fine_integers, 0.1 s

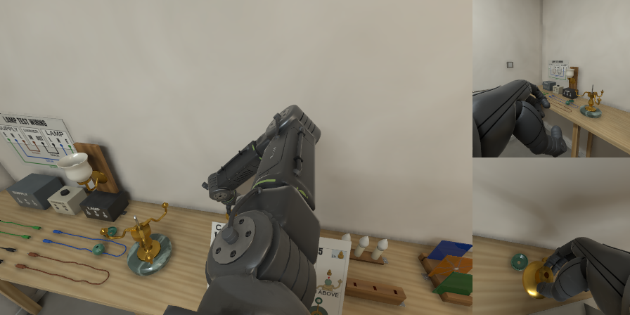R 195 -604 982, 6 12 -99, -54 -83 -13, 19, tips 14 22 105, 20 55 106, 5 52 105, -8 36 47, -18 35 43. L 283 168 1118, -2 -80 -60, -88 31 -37, 20, tips 13 -17 90, 14 -62 91, 5 -36 63, -8 -34 55, -18 -33 50. Base. Head -77 34. Camera 70 -88 1604, 18 -80 -56, -98 -22 0
19519,-60424,98229,-28829,8527,-288,1934,1406,2156,10482,1981,5473,10595,547,5228,10497,-832,3602,4689,-1837,3465,4278,28290,16834,111841,12358,-21237,10358,1950,1342,-1693,9047,1390,-6172,9116,490,-3634,6251,-796,-3359,5539,-1791,-3314,4997,0,0,0,-13487,5990

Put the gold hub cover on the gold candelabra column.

22324,-59490,100642,-29960,4064,17,489,1567,3751,10071,1881,4373,10295,525,4683,10286,-846,3531,4750,-1808,3467,4281,28274,16856,111849,12358,-21232,10369,2008,1339,-1725,9098,1381,-6211,9166,470,-3701,6219,-796,-3362,5538,-1778,-3313,5007,0,0,0,-13483,5990
